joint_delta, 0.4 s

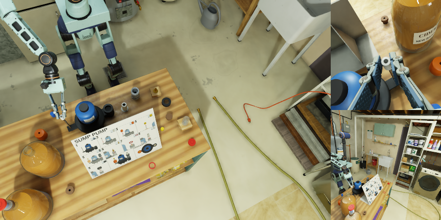R joints 82 63 66 114 45 -31 85, 610 -296 210, 74 -20 -64, -26 -96 0, 19. Torso joints 399. Base. Camera 1235 -111 1388, -33 24 -91, 44 90 8

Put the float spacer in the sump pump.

R499511497499487496503481 B500500500
